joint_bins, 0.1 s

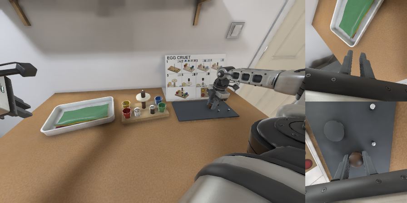R joints 70 97 -86 79 -84 75 -84, 295 -626 27, 0 0 -100, -91 42 0, 30. L joints 119 37 -107 104 -95 73 -21, 522 135 221, 50 0 -87, -87 0 -50, 18. Torso joints 345. Base. Head -35 38. Camera 110 -50 432, 64 -46 -61, -58 -81 0

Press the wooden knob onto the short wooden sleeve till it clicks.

129 129 130 129 127 131 128 0 128 128 128 128 128 128 128 42 128 128 128 128 128 128
